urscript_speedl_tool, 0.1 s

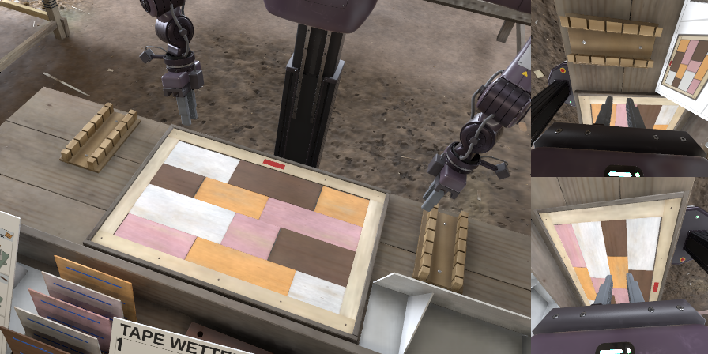R -109 796 927, 16 95 -27, 32 21 92, 24. L 444 832 739, -19 98 -3, -33 -9 -94, 24. Base. Camera 979, 7 73 68, 100 -9 0

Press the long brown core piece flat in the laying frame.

halt
